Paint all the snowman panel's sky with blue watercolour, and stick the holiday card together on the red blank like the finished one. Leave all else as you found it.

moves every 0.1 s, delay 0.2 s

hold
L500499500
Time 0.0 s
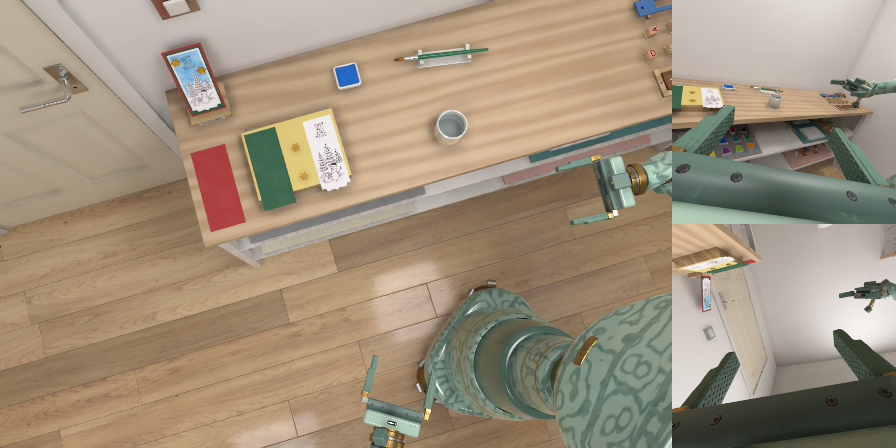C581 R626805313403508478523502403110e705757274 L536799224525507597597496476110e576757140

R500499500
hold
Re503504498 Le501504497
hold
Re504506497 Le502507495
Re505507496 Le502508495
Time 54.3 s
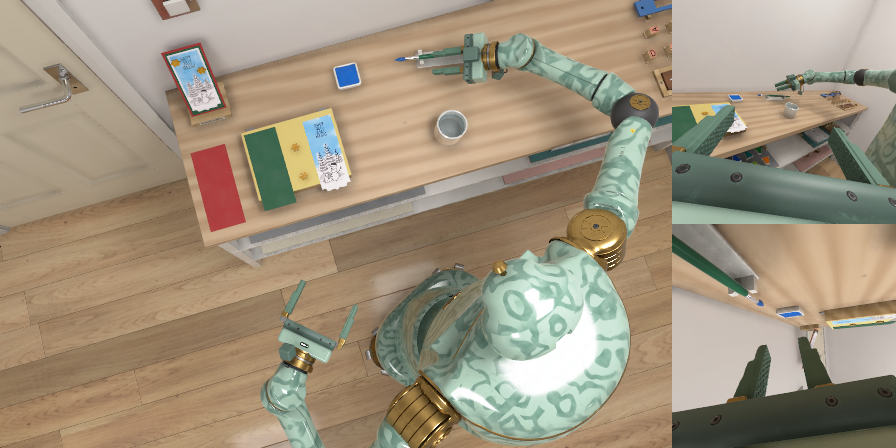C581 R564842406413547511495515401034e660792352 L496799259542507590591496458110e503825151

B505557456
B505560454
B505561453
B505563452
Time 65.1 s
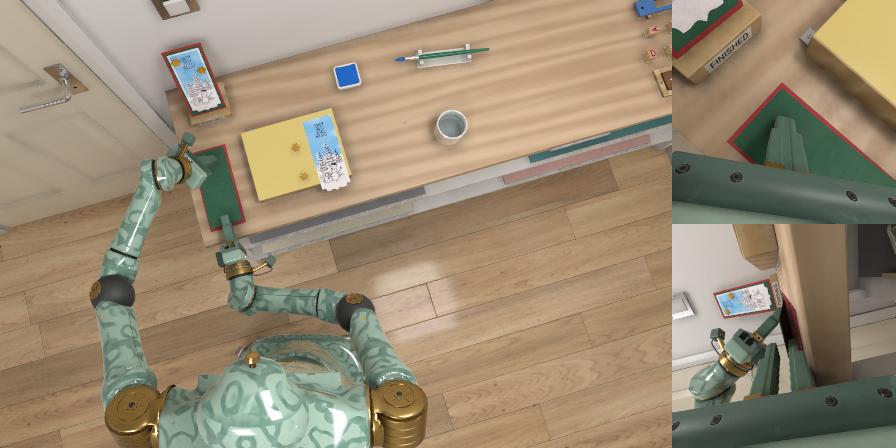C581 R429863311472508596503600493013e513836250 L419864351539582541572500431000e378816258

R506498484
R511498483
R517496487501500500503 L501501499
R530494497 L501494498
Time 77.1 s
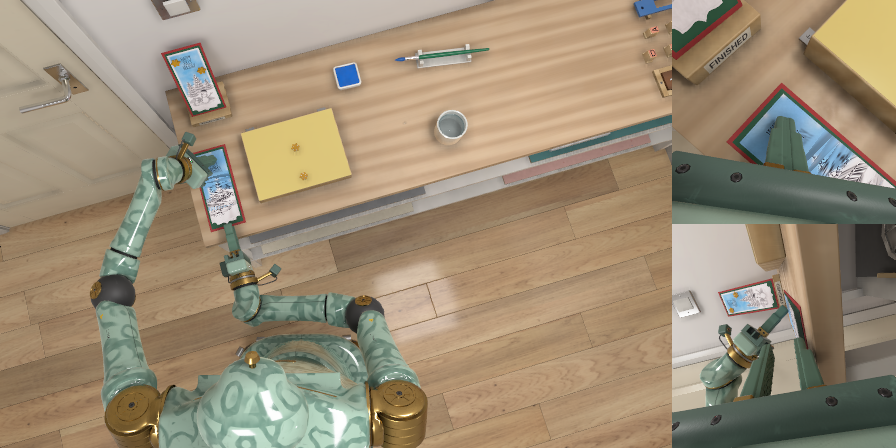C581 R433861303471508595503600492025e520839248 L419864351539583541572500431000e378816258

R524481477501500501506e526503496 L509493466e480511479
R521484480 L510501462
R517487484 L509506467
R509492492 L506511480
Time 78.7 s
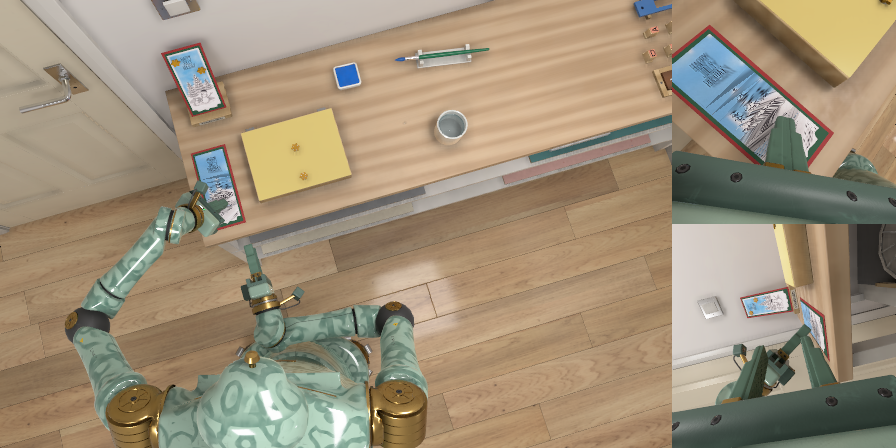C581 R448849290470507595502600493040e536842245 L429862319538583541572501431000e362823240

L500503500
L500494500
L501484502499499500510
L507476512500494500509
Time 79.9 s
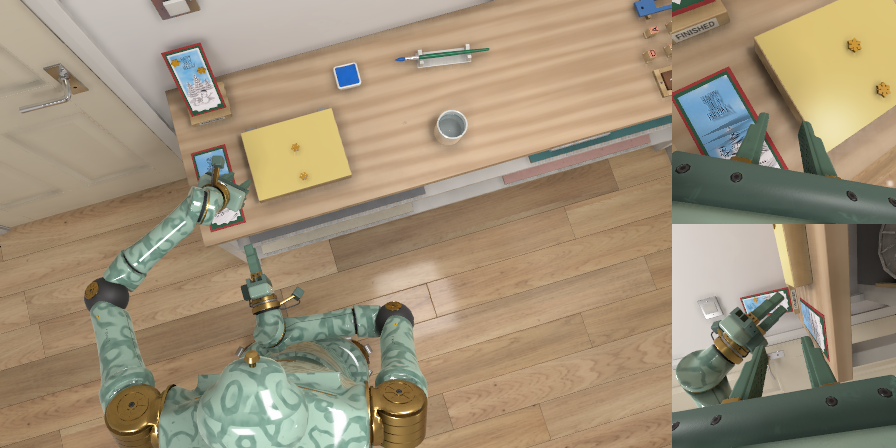C581 R448849290470508595502600493040e536842245 L441851336522584550592500461036e377814259

L544497524501495500500e548473523
L546499520501498500500e550475518
L545500518500500500503e552478512
L537500513500500500500e545484506
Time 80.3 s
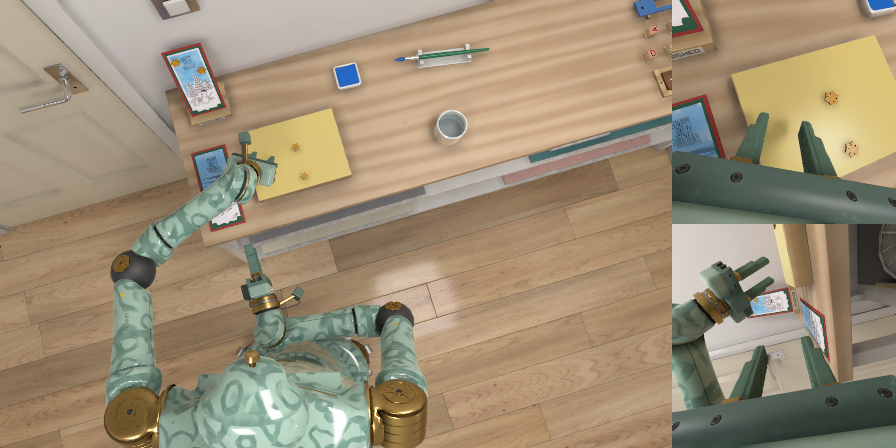C581 R448849290470507595502600493040e536842245 L457848349513584553597500476036e396802272

L526499509e533489502
L513500504e517495500
L504500501
hold
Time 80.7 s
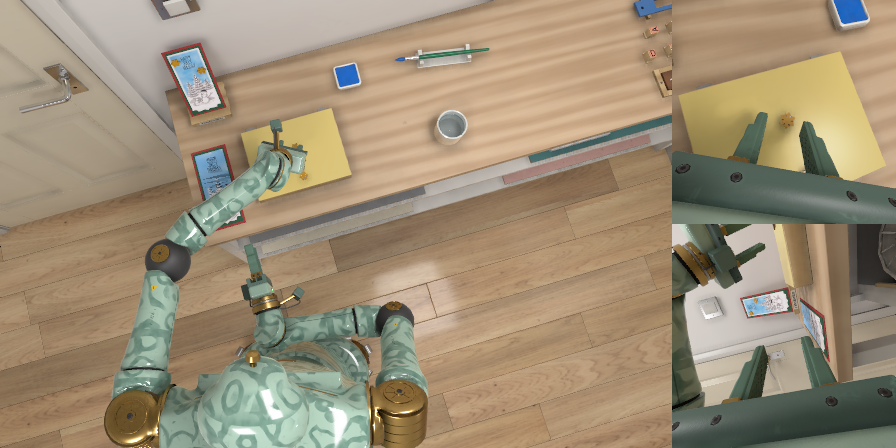C581 R448849290470508595502600493040e536842245 L473848356512584553597500477039e415795275

hold
hold
hold
L501505503500500500496
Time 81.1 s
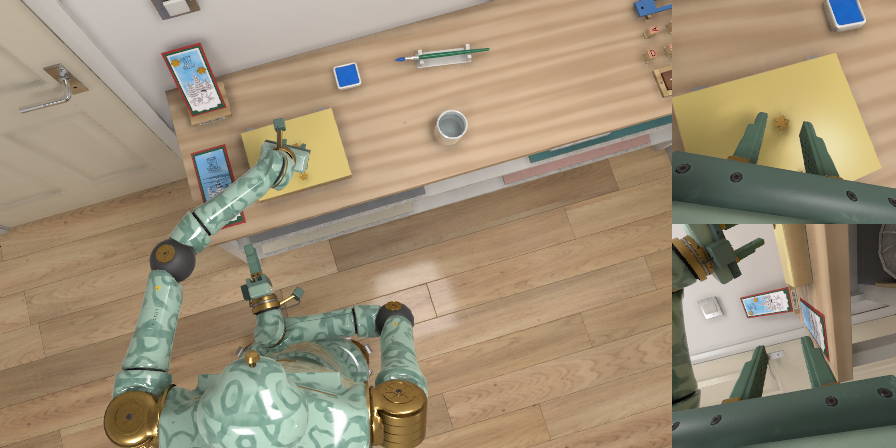C581 R448849290470508595502600493040e536842245 L474848356513584553597500477039e417794275

L502511506500499500494
L502513505
L501512503501499500500
L501511501
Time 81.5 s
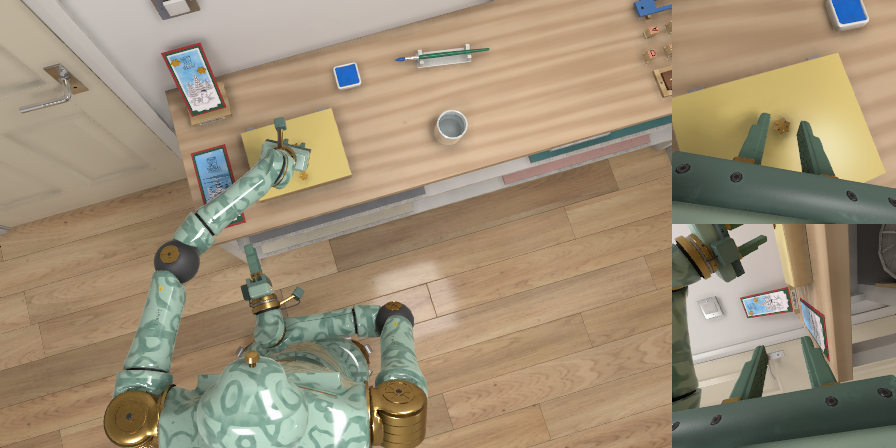C581 R448849290470508595502600493040e536842245 L474851357512584553597500477033e420795275

L500508500
hold
L500501500
L500500500500500500467
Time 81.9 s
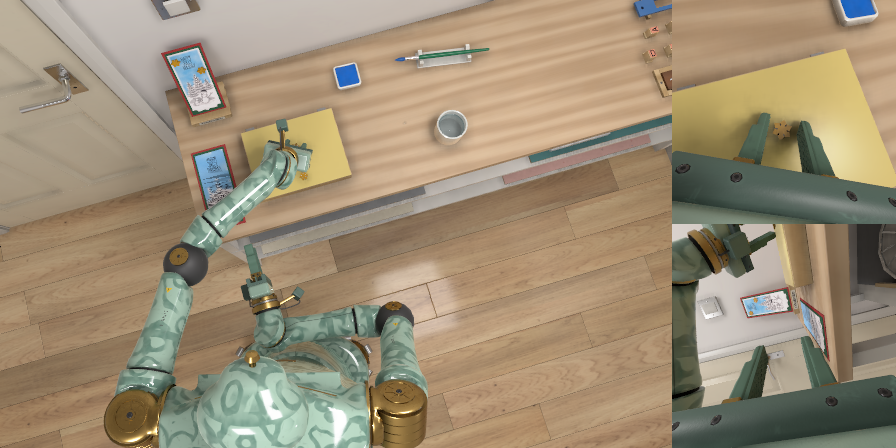C581 R448849290470508595502600493040e536842245 L475856358512584553598500478033e423798274

hold
hold
hold
hold
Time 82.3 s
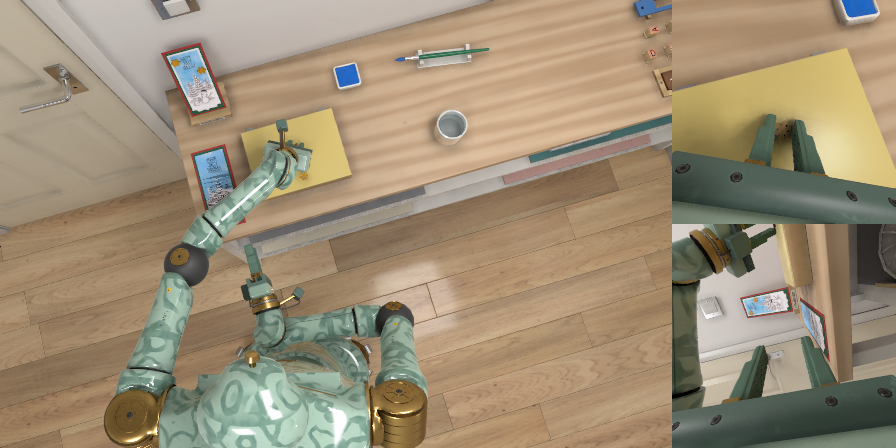C581 R448849290470508595502600493040e536842245 L475856358512584553598500478020e423798274

hold
L498489499
L493481498
L475484496
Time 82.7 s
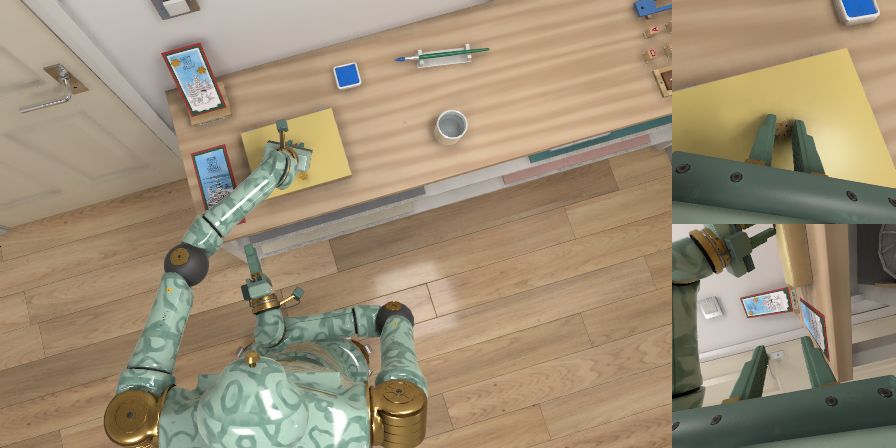C581 R448849290470508595502600493040e536842245 L475856358512584553598500478020e423798274

L457493494
L448499493
L446501493
L446501492499500500500
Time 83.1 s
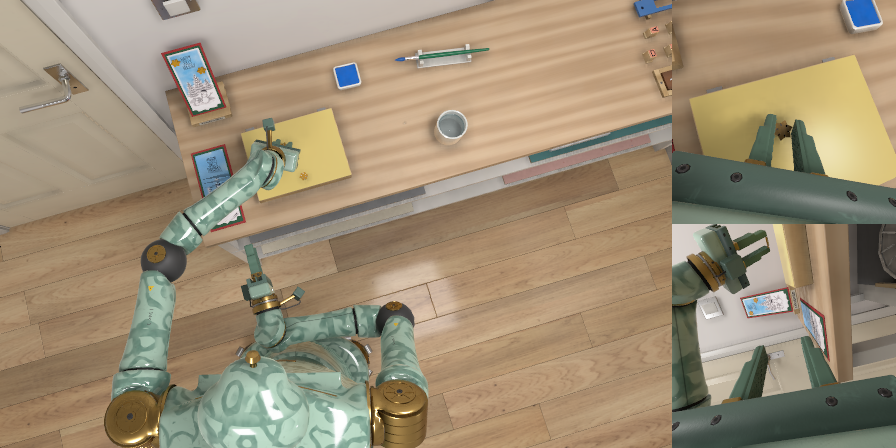C581 R448849290470508595502600493040e536842245 L465850357512583554598500478020e408796275

L447501492
L446502493
L446503493
L448504492
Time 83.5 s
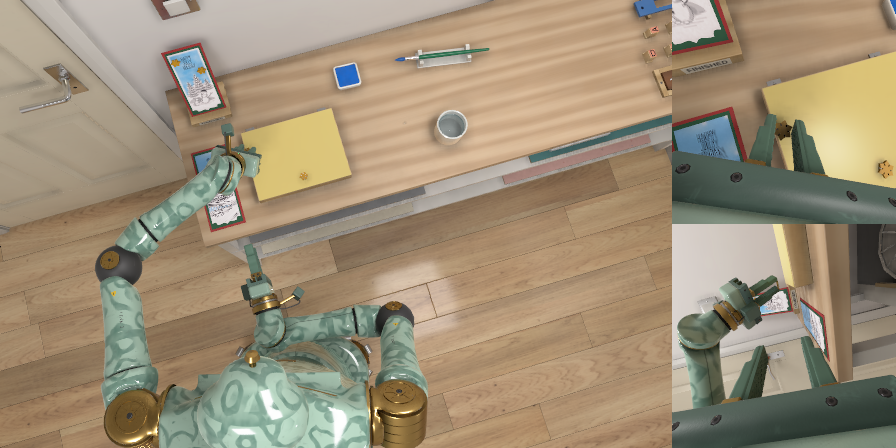C581 R448849290470508595502600493040e536842245 L441850353512584554598500478020e386796271

L450505493
L460504494
L472503496
L486501498
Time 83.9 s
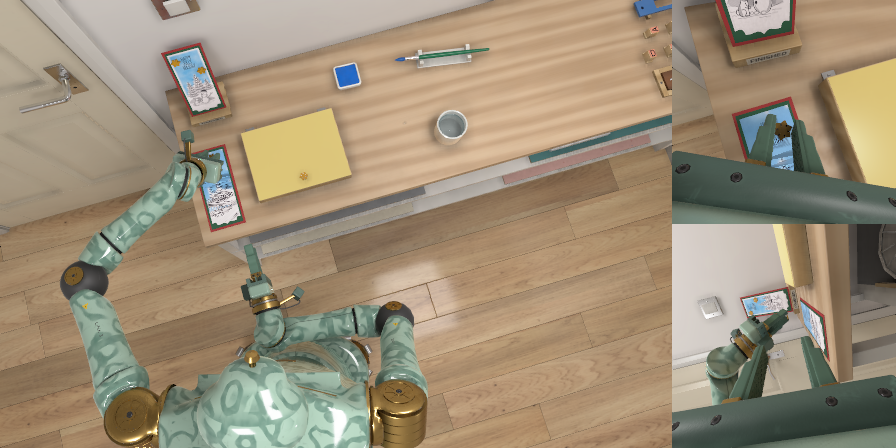C581 R448849290470508595502600493040e536842245 L418852350512584553598500478020e369796263

L495500499
hold
hold
L501509502
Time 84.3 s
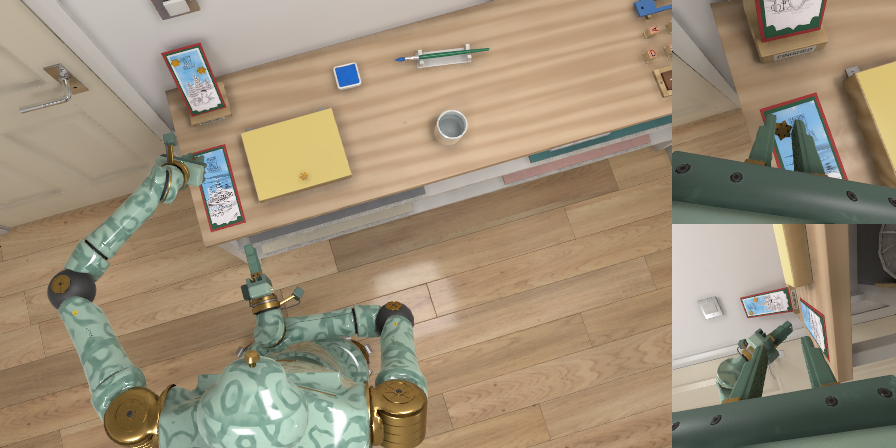C581 R448849290470508595502600493040e536842245 L411853349512584553598500478020e365796260

L502517504
L502519504
L501516503
L501513501
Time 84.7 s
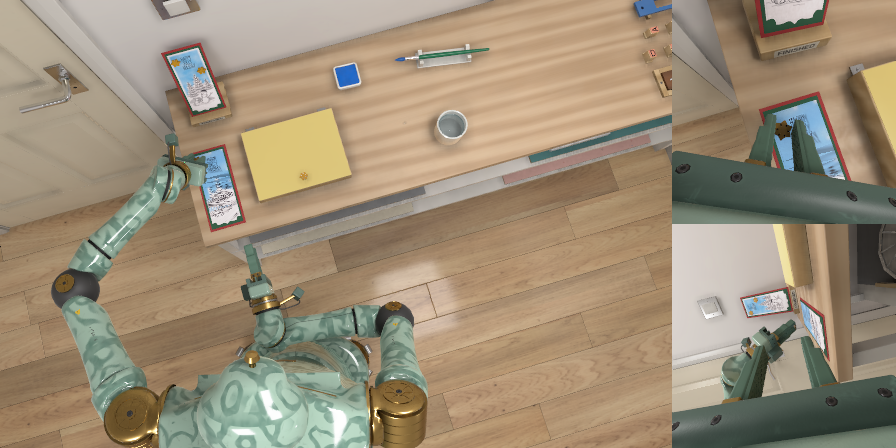C581 R448849290470508595502600493040e536842245 L411857350512584553598500478020e366798260

L500509500
hold
L500501499500500500511
hold
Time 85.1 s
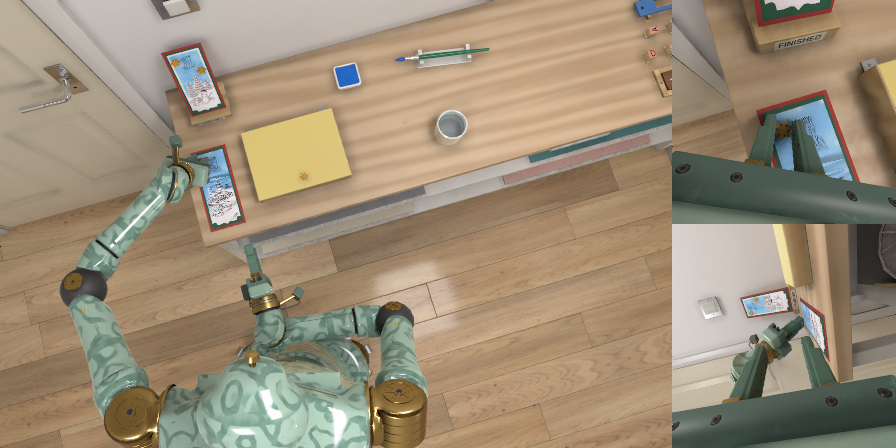C581 R448849290470508595502600493040e536842245 L411863351512584553598500478020e369801261

hold
L501499500
hold
hold
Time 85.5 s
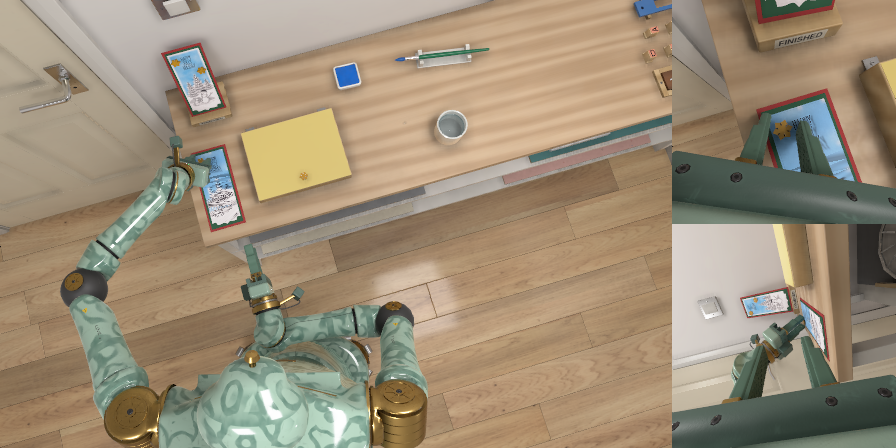C581 R448849290470508595502600493040e536842245 L411864351512584553598500478031e369802260

hold
hold
L500494500
L500490500500500500469
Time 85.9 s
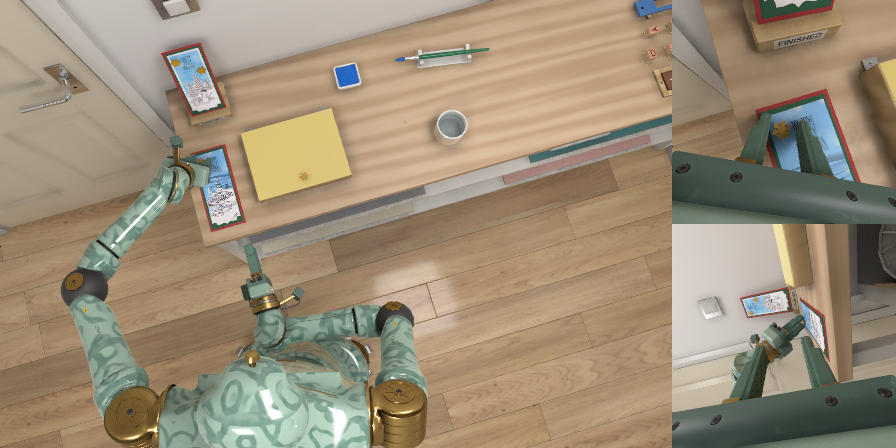C581 R448849290470508595502600493040e536842245 L411864351512584553598500478031e369802261

L500493500
hold
L500499500
hold
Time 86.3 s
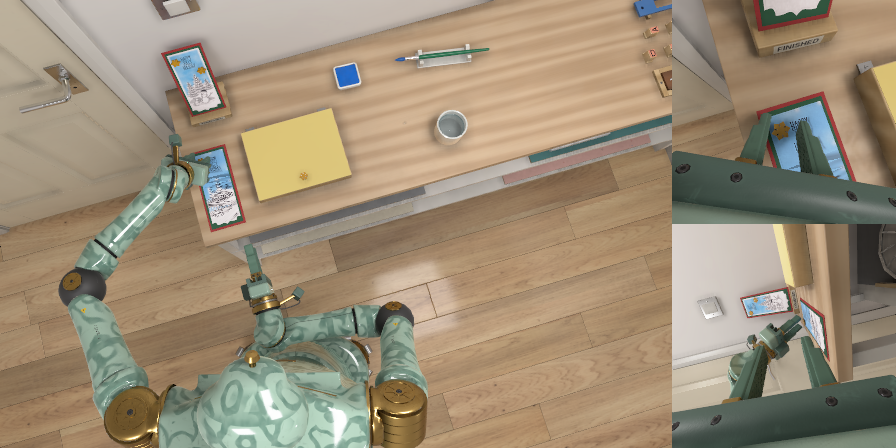C581 R448849290470507595502600493040e536842245 L411861351512584553598500478031e368800261

hold
hold
hold
L500500500
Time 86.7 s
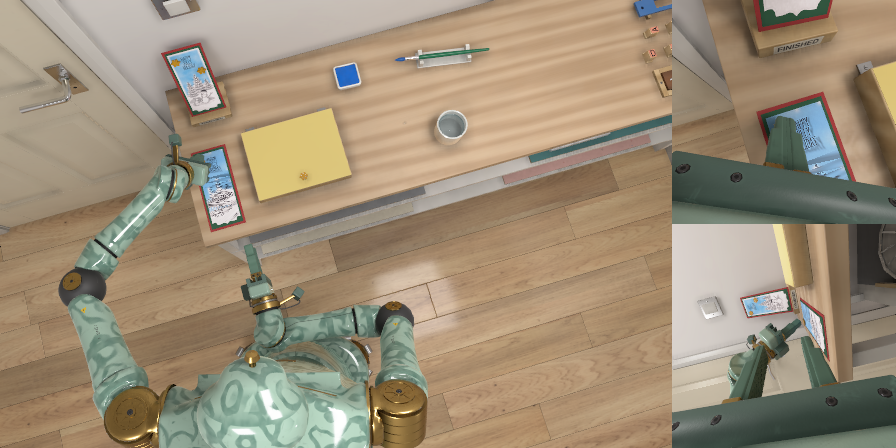C581 R448849290470508595502600493040e536842245 L411861351512584553598500478000e368800261

L500503500
L500505499
L500505499
L500505499
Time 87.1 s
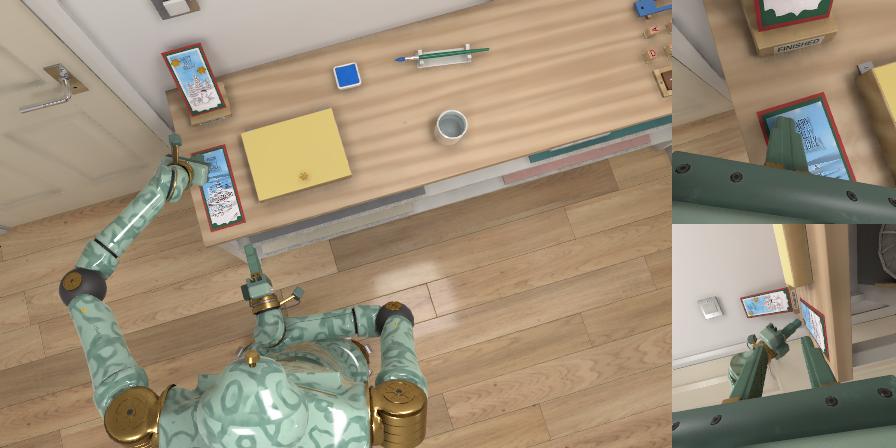C581 R448849290470508595502600493040e536842245 L411862351512584553598500478000e368801261

hold
L500502500
L500493500
L503483499499500500510
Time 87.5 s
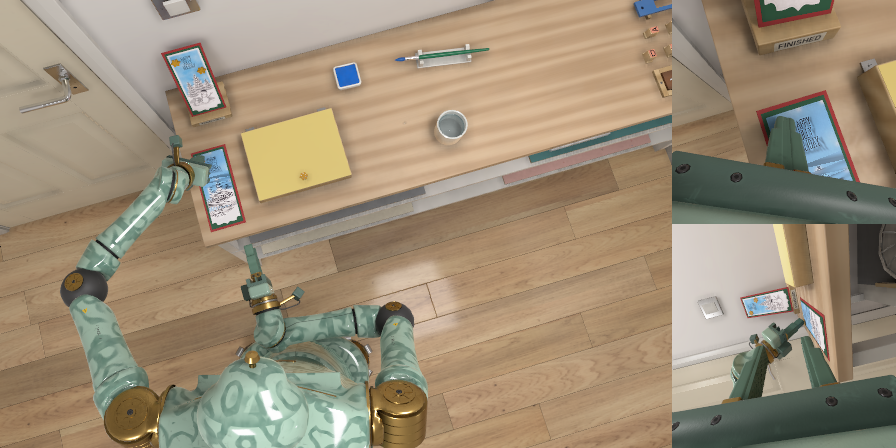C581 R448849290470507595502600493040e536842245 L411863351512584554598500478000e369802261

L514477494500500500509
L527478487500500500511
L538483482500501500500
L545487481500501500514
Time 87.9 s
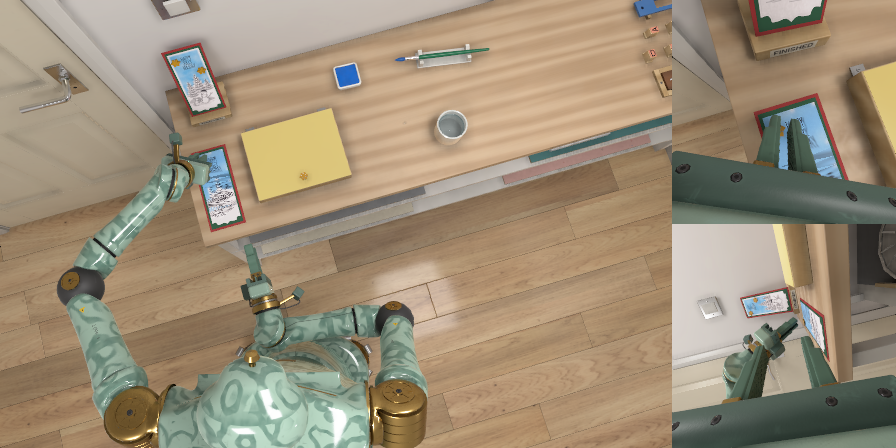C581 R448849290470508595502600493040e536842245 L414857350512584553598500478008e368799261

L548489479
L548490479500500500507
L549491482
L551493486500501500500
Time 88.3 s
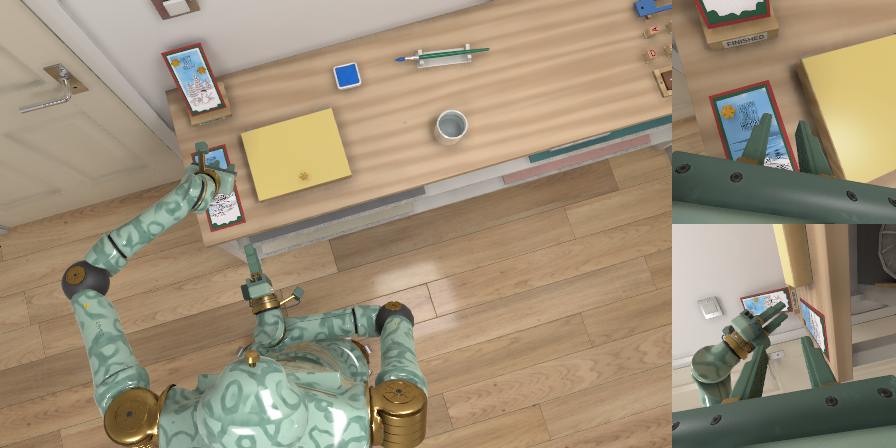C581 R448849290470508595502600493040e536842245 L433851342512584553597500477029e372797265

L552496491e537491517
L552498496e542486517
L552499499e547485515
L551500500500500500503e548490510
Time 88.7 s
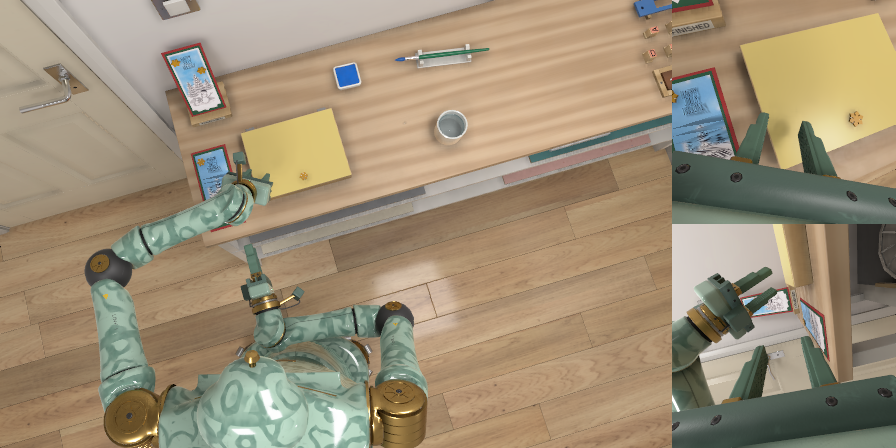C581 R448849290470508595502600493040e536842245 L455848336513584553597500476036e385795271

L540500500e539493506
L528500500e528493503
L514499500e514495501
hold
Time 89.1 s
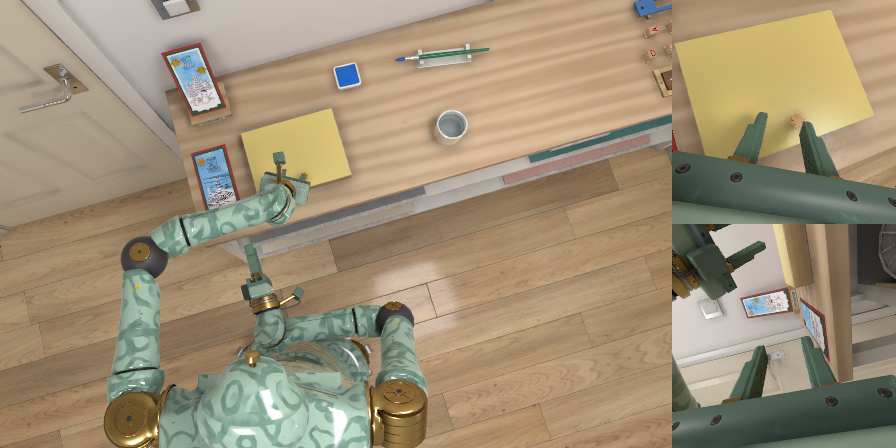C581 R448849290470507595502600493040e536842245 L476848337512584553597501477039e405790276

hold
hold
hold
hold
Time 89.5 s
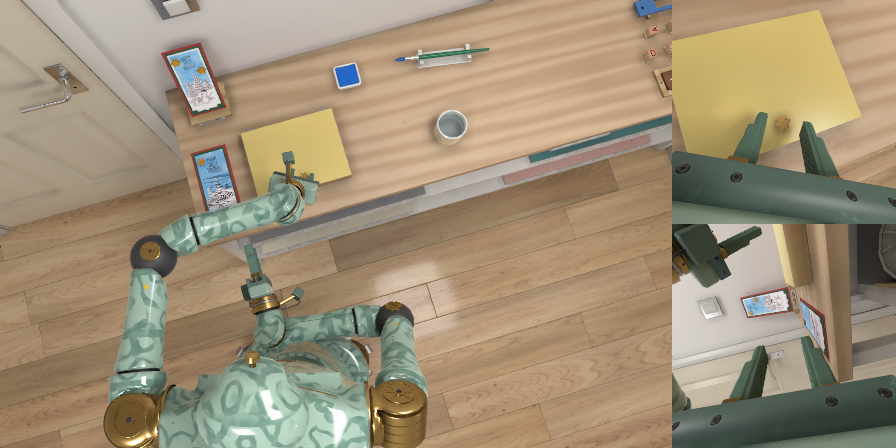C581 R448849290470508595502600493040e536842245 L479848337513584553597500476039e409789277

L502506503500499500496
L503511505500498500494
L503513505
L502512503
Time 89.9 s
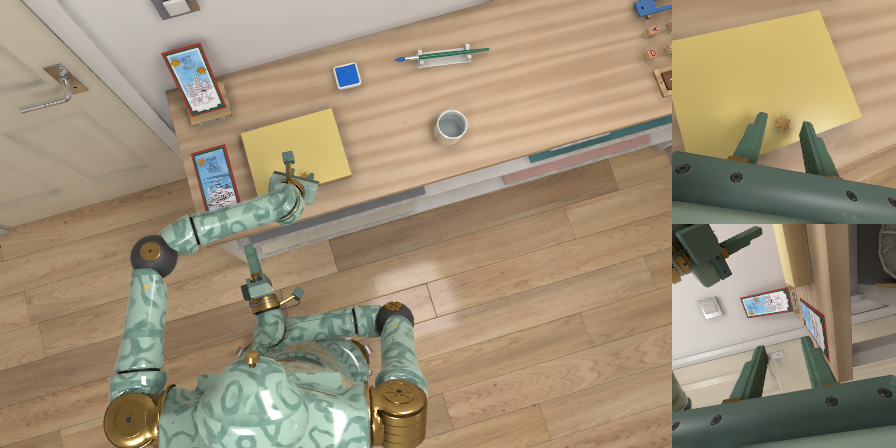C581 R448849290470508595502600493040e536842245 L480849337512584553597500477035e409789277

L500510501
L500507500
L500504500
hold
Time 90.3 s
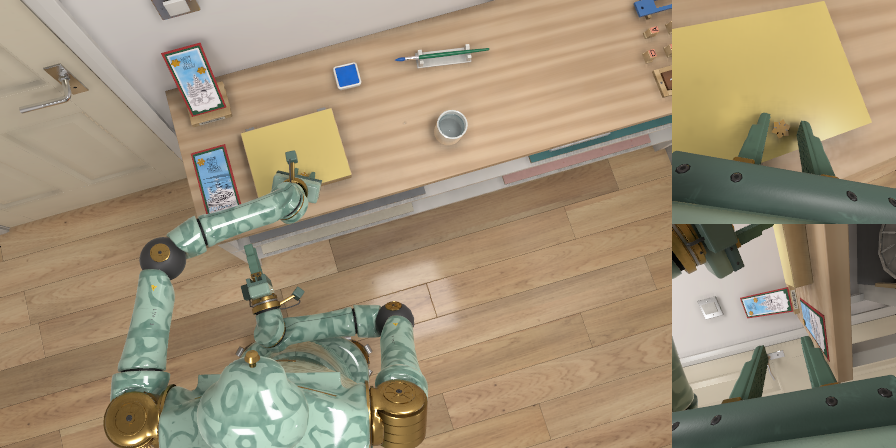C581 R448849290470508595502600493040e536842245 L481855339512584553598500478033e412793276

hold
L500499500500499500467
hold
L501499499
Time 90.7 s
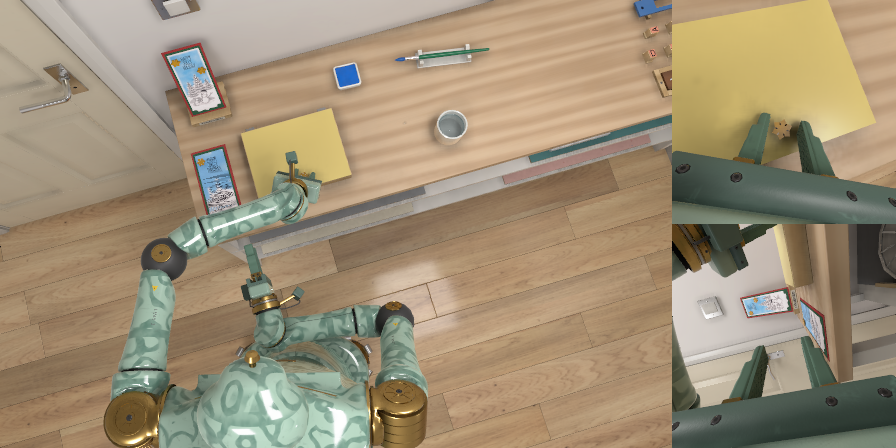C581 R448849290470508595502600493040e536842245 L481856339512584553598500478033e412794276

hold
hold
hold
hold
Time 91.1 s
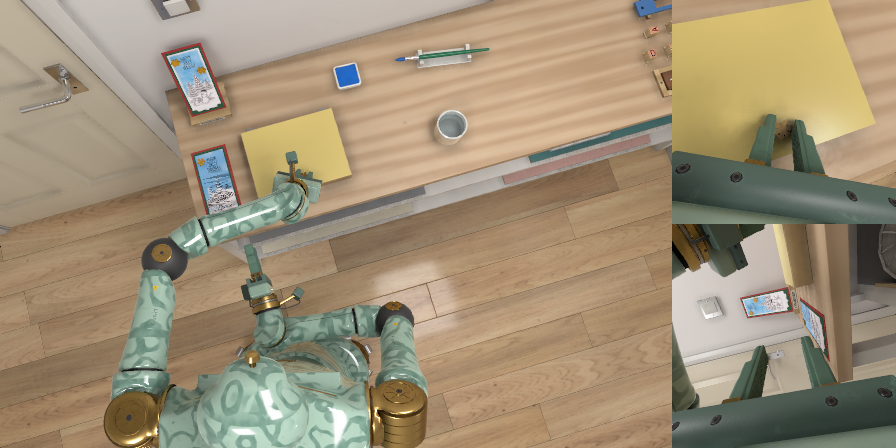C581 R448849290470508595502600493040e536842245 L481856339511584553598500479020e413794276

L499491500
L495483500
L481485501
L465491502
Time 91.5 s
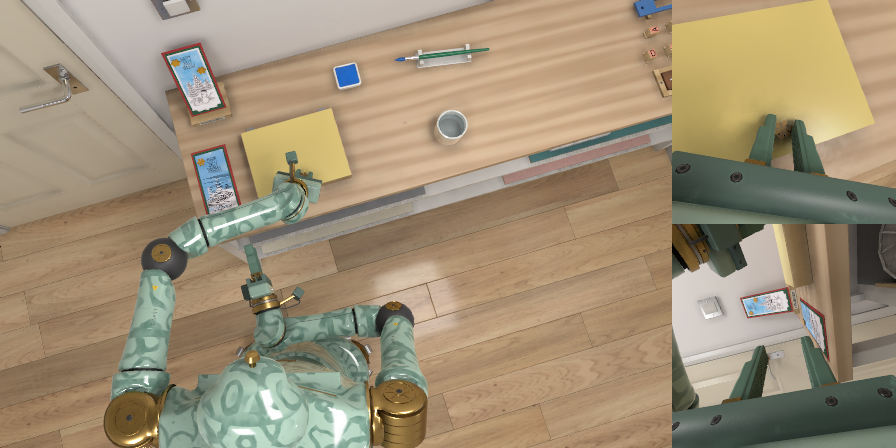C581 R448849290470508595502600493040e536842245 L481854339511584553598500479020e412793276

L456497503
L454499503
L454500503
L454500503
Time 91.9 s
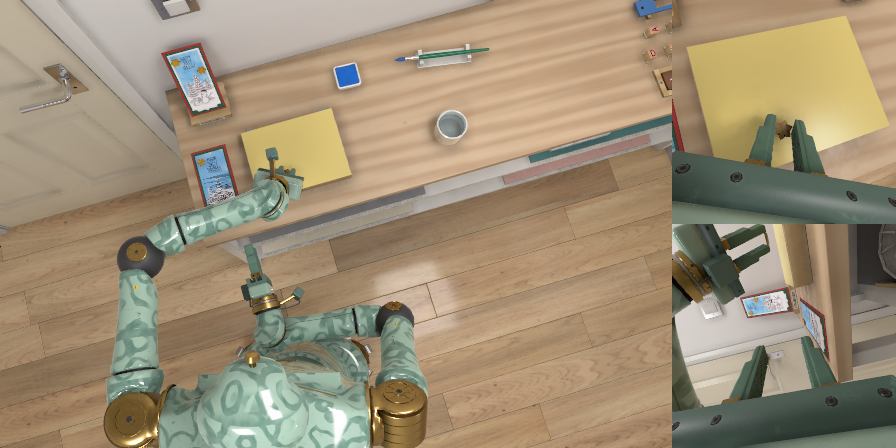C581 R448849290470508595502600493040e536842245 L467850340511584553598500479020e399790276

L453502503
L454504503
L454505503
L457506502
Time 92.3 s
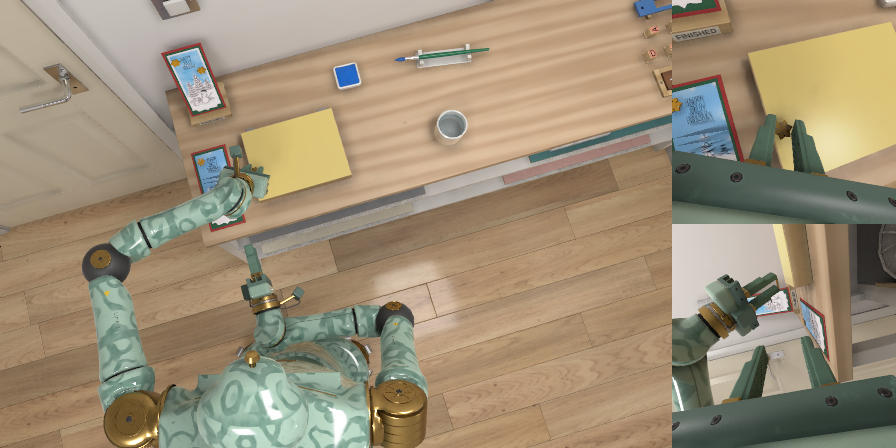C581 R448849290470508595502600493040e536842245 L447850341511584553598500479020e382789271

L466505502
L478504501
L489502501500500500500
hold
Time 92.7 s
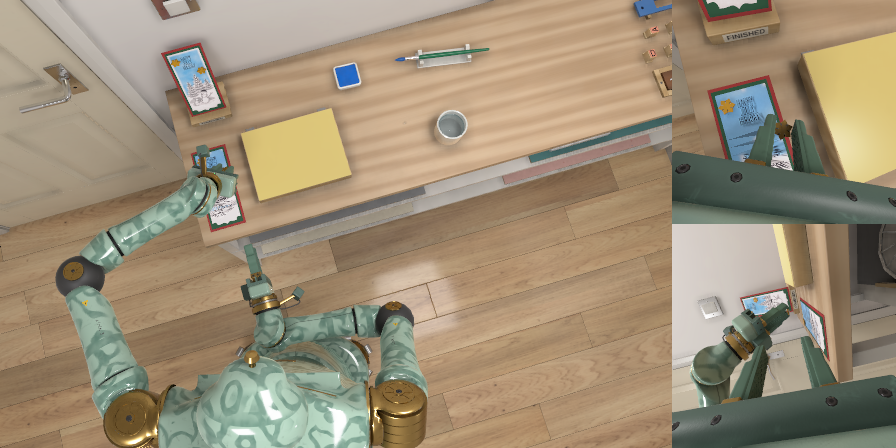C581 R448849290470508595502600493040e536842245 L429853342511584553598500479020e370790265

hold
hold
hold
hold
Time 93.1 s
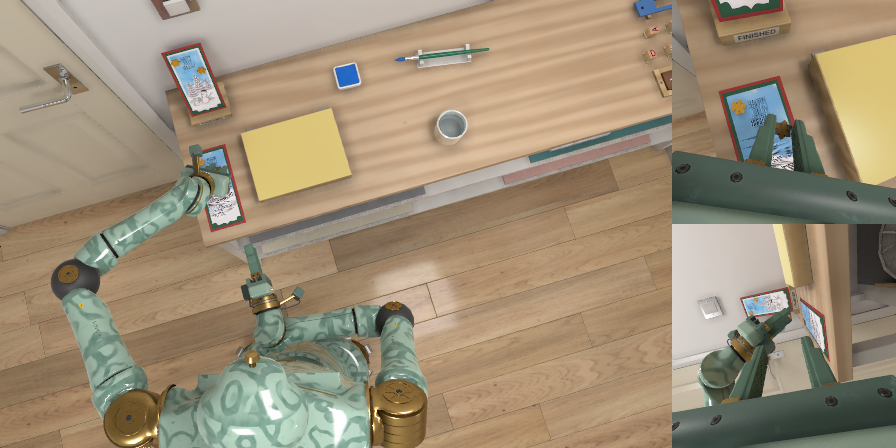C581 R448849290470508595502600493040e536842245 L426854342512584553598500479020e369791264

L501499499
hold
hold
hold
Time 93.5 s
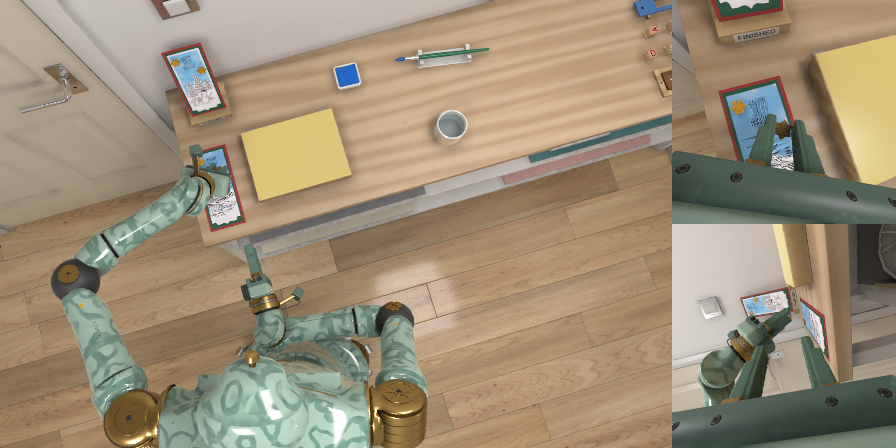C581 R448849290470508595502600493040e536842245 L426853342511584553598500479020e369791264

L501508502
L501517504
L501519504e507508502
L501517503
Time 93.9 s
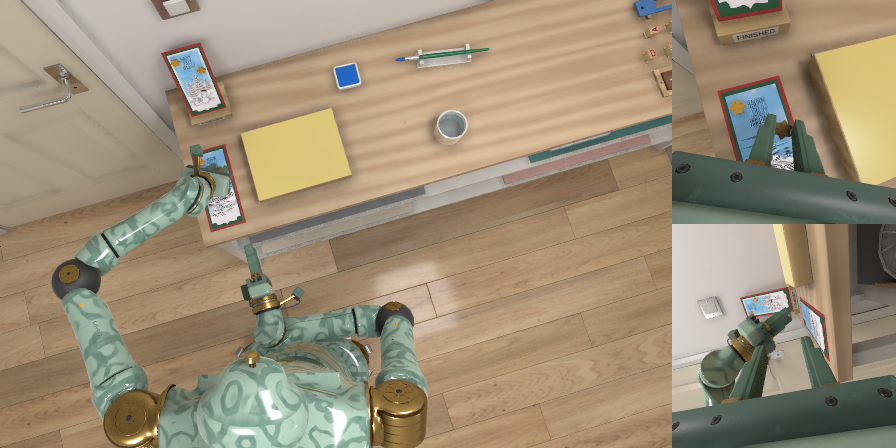C581 R448849290470507595502600493040e536842245 L426855342512584553598500479020e370791264

L501513502
L500509500
hold
L500501499500500500511
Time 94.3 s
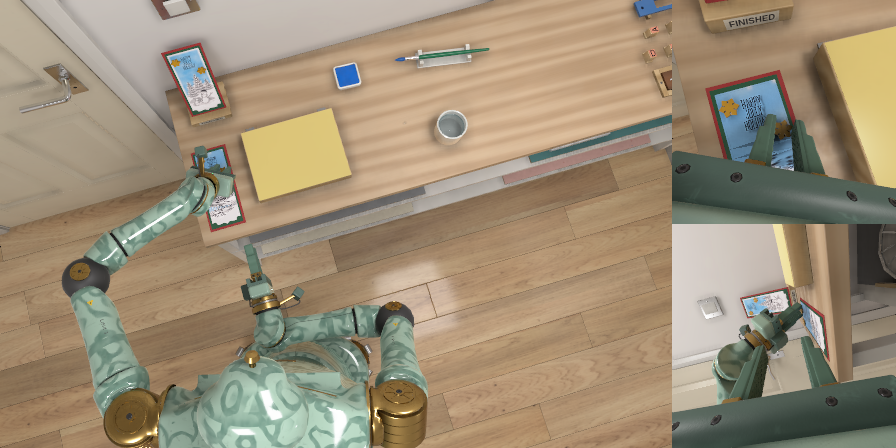C581 R448849290470508595502600493040e536842245 L427862344511584553598500479020e372795265

hold
hold
hold
hold
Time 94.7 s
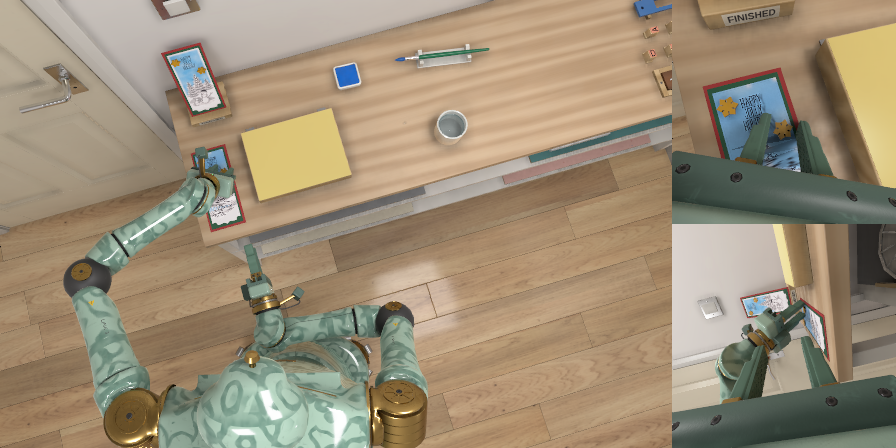C581 R448849290470508595502600493040e536842245 L427864344512584553598500479031e373796265

hold
L500494501
L501490502500500500469
L501493501
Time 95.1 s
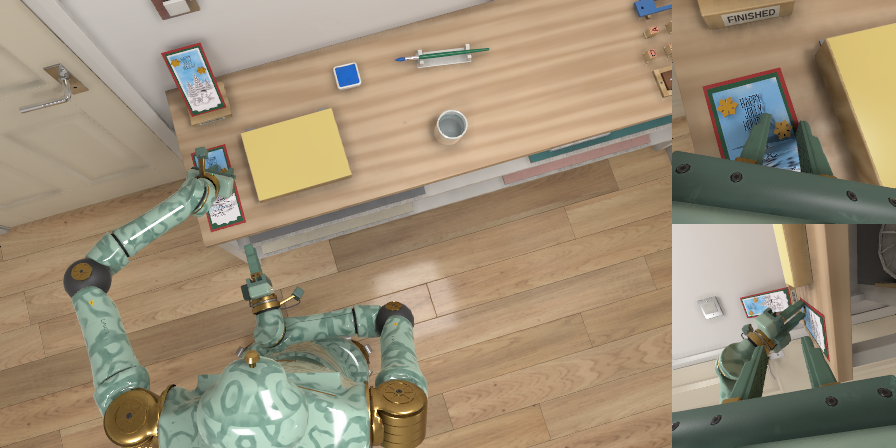C581 R448849290470508595502600493040e536842245 L427864344512584553598500479031e373796265

hold
hold
hold
L500502499
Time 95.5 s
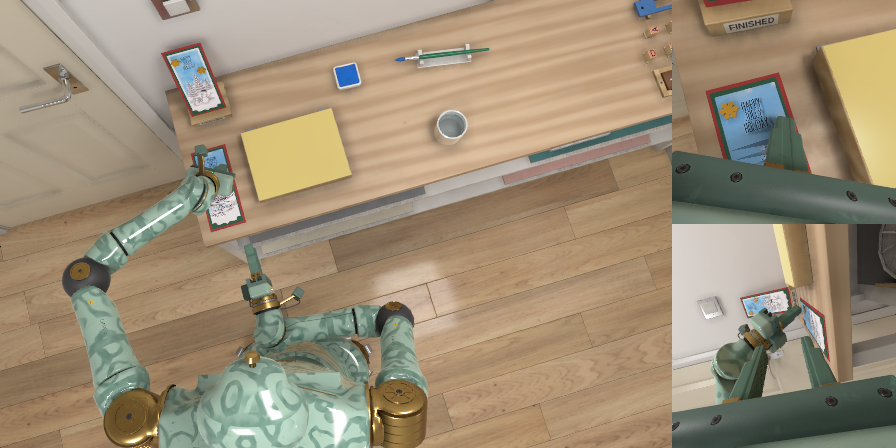C581 R448849290470508595502600493040e536842245 L427861345511584553598500479000e373794265

L500505499
L500506500
L500505500
hold
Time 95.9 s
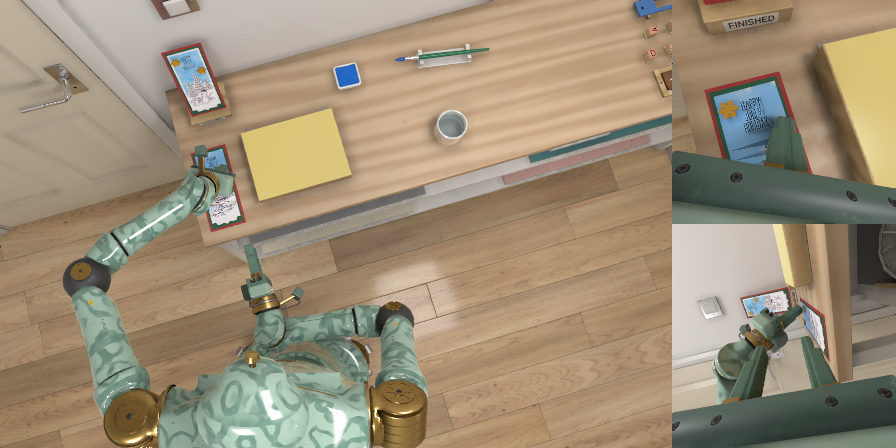C581 R448849290470508595502600493040e536842245 L427862345511584553598500479000e373795265

L500503499
L500496499
L499486499500501500510
L495476497501503500508
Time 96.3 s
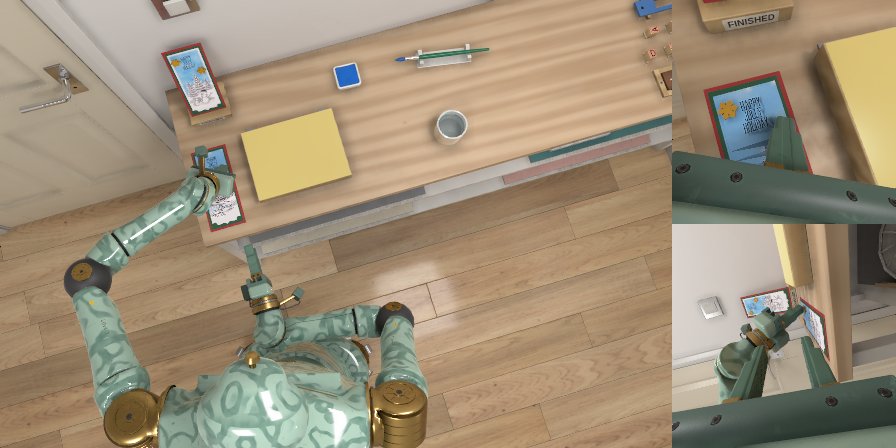C581 R448849290470507595502600493040e536842245 L427863345512584554598500479000e373795265

L489471492501506499522
L481470487501510499500
L475470483502514499522
L472470481502516498500
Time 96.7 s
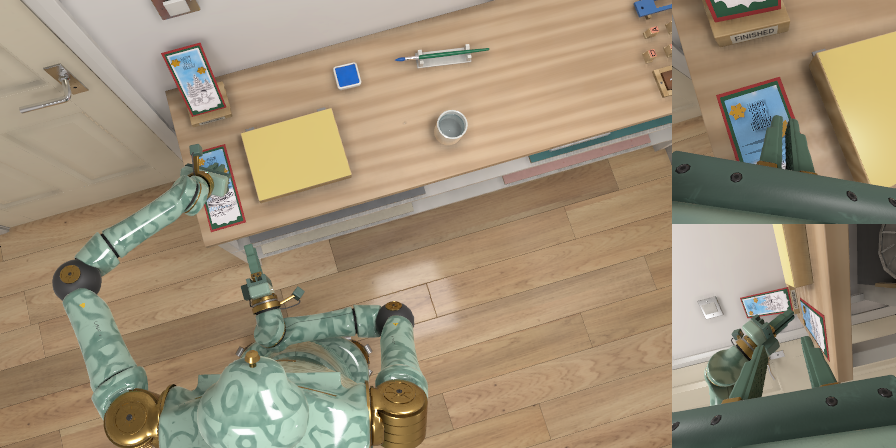C581 R448849290470507595502600493040e536842245 L425854343514583554597500474017e367791263

L472470480502516498515
L472471480502516498500
L474472482502515498506
L479478485502512499500
